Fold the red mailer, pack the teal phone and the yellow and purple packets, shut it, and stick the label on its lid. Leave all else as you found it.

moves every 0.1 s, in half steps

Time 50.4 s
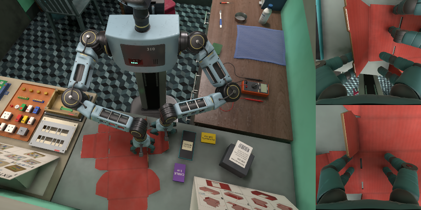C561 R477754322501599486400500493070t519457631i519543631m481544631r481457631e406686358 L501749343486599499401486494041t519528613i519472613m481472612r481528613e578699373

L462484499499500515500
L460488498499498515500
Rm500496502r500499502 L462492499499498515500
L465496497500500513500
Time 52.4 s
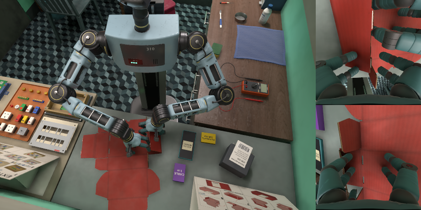C561 R474750322535593488406534493070t519457631i519543631m481541631r481459631e389688366 L485748343470595498405470494042t519528613i519471613m481472613r481528613e572703371

R497452503499500491500m500502502r500495500 L533436502i500501499
R474420512500500494500m500502502r500497500 L544420504
R437406530501500498500m500501500r500501500 L534438506
R404430551503498503500m500500499
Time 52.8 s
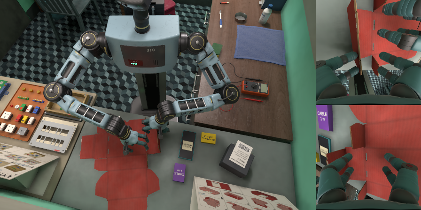C561 R471740323537592489407536494070t519457631i519543631m481543633r481455631e384685368 L490738342469595497405469493041t519528613i519471613m481472612r481528613e577699371

R375464564506498507500
R362492572509496510500m500500499
R356504576511496511500
R355508578511496511500 L502500501
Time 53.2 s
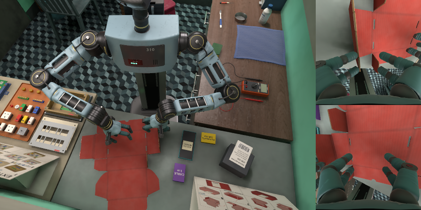C561 R449736334533594492406533493070t519457631i519543631m481543632r481456631e368679382 L490737343469595498405469494041t519528613i519472613m481472612r481528613e577699371

R355508580510498512500
R355508580512498513500
R355508580512496513500
R381506566511496511500
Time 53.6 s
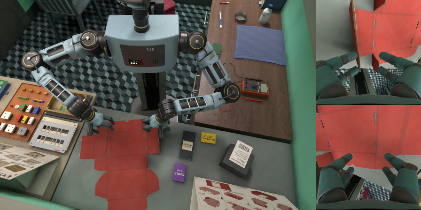C561 R427738346528596497404528494070t519457631i519543631m481543631r481456631e357673403 L491736343469595498405469494041t519528613i519472613m481472612r481528613e578699371

R426504543
hold
R491500507
hold
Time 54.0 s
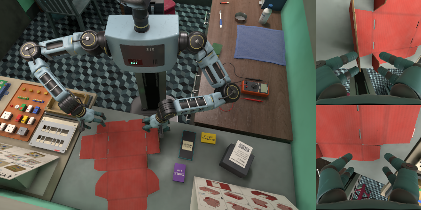C561 R415739352525597501403525493070t519457631i519543631m481543631r481456631e355670411 L491737343469595498405469494041t519528613i519472613m481472612r481528613e577699371

hold
hold
hold
L503500503
L505500504
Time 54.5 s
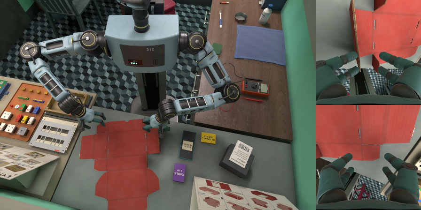C561 R414738352524597501403524494070t519457631i519543631m481543631r481456631e355670411 L491737343469595498405469494041t519528613i519472613m481472612r481528613e577699371

hold
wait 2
Rt500499500
Rt500497501i500503501m500503501r500498501
Rt500490501i500510501m500510501r500490501
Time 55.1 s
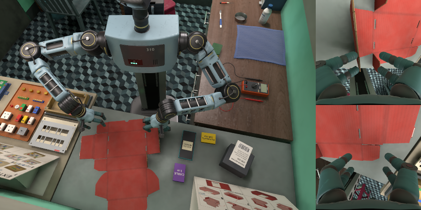C561 R415738352524597501403524494074t519455632i519545632m481545632r481455631e355670411 L491737343469595498405469494041t519528613i519472613m481472612r481528613e578699372

Rt500483501i500517501m500517501r500483501
Rt500482499i500519499m500519499r500481499
Rt500487499
Rt500494499r500493499
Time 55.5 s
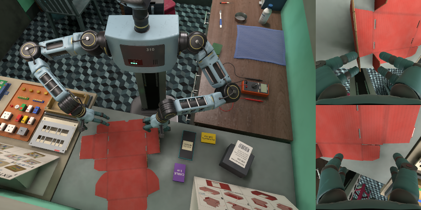C561 R415738352524597501403524494112t519435632i519564631m481564632r481436631e355670411 L491737343469595498405469494041t519528613i519472613m481472612r481528613e578699372

hold
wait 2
Lt500504505i500496505m500495505r500504505
Lt500515514i500485514m500484514r500515514
Lt500528517i500472518m500472518r500528517
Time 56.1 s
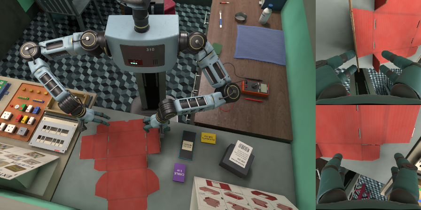C561 R415738352524597501403524494112t519434631i519565631m481565631r481434631e355670411 L491737343469595498405469494052t519534620i519466618m481466618r481533619e578699372

Lt500530512i500468513m500469513r500532513
Lt500519505i500478506r500522506
Lt500510500i500488501m500488501r500512501
Lm500495500
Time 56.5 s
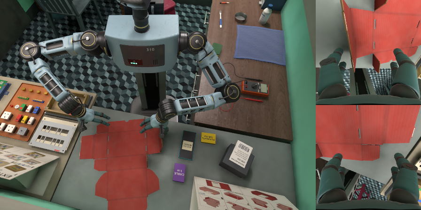C561 R415738352524597501403524494112t519434631i519565631m481565631r481434631e355670411 L491737343469595498405469494112t519565631i519435631m481435631r481565631e578699372

hold
R502502501t500504500i500495500m500496500r500505500 L498498499t500496500i500504500m500505500r500496500
R502522501t500512500i500488500m500489500r500512500 L471494474496500488500t500488500i500512500m500512500r500488500
R499546502i500488500m500489500r500512500 L435488446492498476500t500488500m500512500
R497566501t500510500i500489500m500489500r500511500 L407484422487498465500t500489499i500510499m500511499r500490499
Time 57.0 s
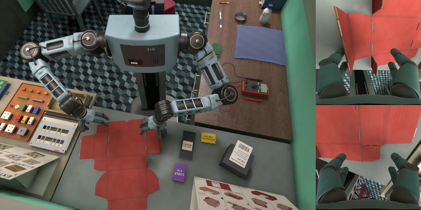C561 R415742352524597501403524493095t519444632i519556631m481557632r481444631e355671410 L487736339475597497404474494096t519555631i519443632m481444631r481556632e571698367

R496572500t500510500i500489500m500490500r500511500 L396482414484498462500t500489500i500498500m500511500r500490500
R497552501500500500500t500511498i500489496m500490499r500511497 L399494417484498464500t500495500i500495500m500511500r500489500
Rt500510493i500489491m500490494r500511492 L410510426484498468500t500495500m500501500r500495500
Rt500513485i500484484m500489488r500514485 L440540450489498479500t500496500r500496500
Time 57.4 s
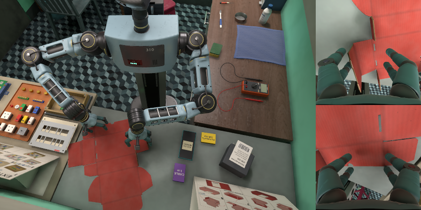C561 R414751352524597502403524494069t519457629i519543628m481545630r481457629e355673408 L470736325496599490400495494089t519546631i519441631m481454631r481546631e545692355

Rt500513485i500487487m500485485r500514486 L469568474492498488500t500497500i500505501m500505500r500497500
Rt500505499i500492498m500489498r500509498 L489586489t500488500i500522503m500523499r500481499
Rt500500499i500498497m500498496r500501497 L499588497t500477497i500542499m500542493r500463493
R502500501t500503495i500498495m500497494r500503495 L500576500t500479497i500537498
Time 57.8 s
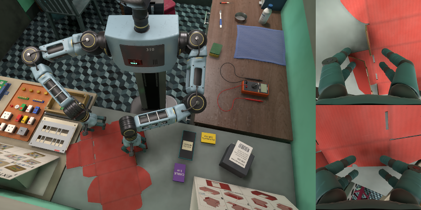C561 R414751352524597501403524493047t519467620i519531619m481532621r481469619e355673408 L467748321502599487400501493056t519532631i519460634m481467631r481528631e537694356

Rt500503494i500498494m500499494r500502494 L499560502t500511500i500497497m500489500r500514500
Rt500503495m500497494 L501540503t500519502m500474502r500526502
Rt500507497i500489495m500490496r500510495 Lm500466502r500526502
Rt500501499i500500499m500498498r500500499 Lm500464502
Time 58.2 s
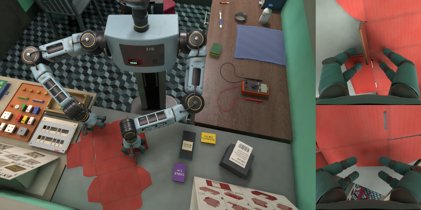C561 R414752353524597501403524494038t519472613i519527612m481528614r481473613e355673408 L465754321501599486400500493065t519541631i519461632m481477627r481538631e536696357

Lm500461501r500509500
Rr500496501 Lm500458500r500505500
Ri500502501 Lm500456499r500499500
Ri500501501 Lm500457497r500497500
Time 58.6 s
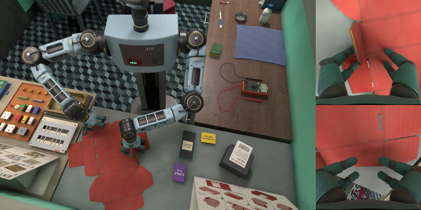C561 R414752352524597501403524494040t519472613i519528612m481528613r481472613e355673408 L465753321502599487400501493069t519543631i519458631m481465629r481546631e535696357

Lm500462496
R506498496
Lm500491498r500497501
Lm500503502r500495502
